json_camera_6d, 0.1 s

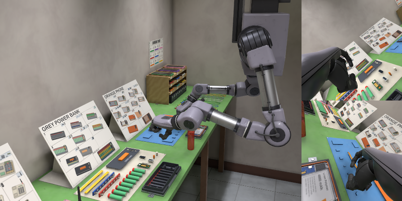R 201 137 1927, 2 97 23, -96 8 -27, 9, tips 15 30 109, 22 64 110, 5 44 74, -11 40 66, -27 38 59. L 27 149 1391, -37 74 56, 69 62 -37, 10, tips 16 -29 108, 22 -64 110, 5 -43 74, -11 -40 66, -27 -37 59. Base. Camera 758, -2 -95 -30
{"right": {"position": [0.201, 0.137, 1.927], "rotation": [0.277, 0.212, -0.937, -0.961, 0.083, -0.265], "gripper": 0.009, "thumb": [0.015, 0.030, 0.109], "index": [0.022, 0.064, 0.110], "middle": [0.005, 0.044, 0.074], "ring": [-0.011, 0.040, 0.066], "little": [-0.027, 0.038, 0.059]}, "left": {"position": [0.027, 0.149, 1.391], "rotation": [0.621, -0.248, 0.744, 0.690, 0.624, -0.368], "gripper": 0.010, "thumb": [0.016, -0.029, 0.108], "index": [0.022, -0.064, 0.110], "middle": [0.005, -0.043, 0.074], "ring": [-0.011, -0.040, 0.066], "little": [-0.027, -0.037, 0.059]}, "base": [0.000, 0.000, 0.000]}

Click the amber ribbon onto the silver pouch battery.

{"right": {"position": [0.187, 0.136, 1.933], "rotation": [0.097, 0.214, -0.972, -0.995, 0.033, -0.092], "gripper": 0.006, "thumb": [0.016, 0.029, 0.108], "index": [0.022, 0.059, 0.109], "middle": [0.005, 0.044, 0.074], "ring": [-0.012, 0.040, 0.065], "little": [-0.027, 0.038, 0.059]}, "left": {"position": [0.027, 0.149, 1.392], "rotation": [0.621, -0.248, 0.744, 0.690, 0.624, -0.368], "gripper": 0.011, "thumb": [0.015, -0.028, 0.108], "index": [0.023, -0.064, 0.110], "middle": [0.005, -0.043, 0.074], "ring": [-0.012, -0.040, 0.065], "little": [-0.027, -0.038, 0.059]}, "base": [0.000, 0.000, 0.000]}
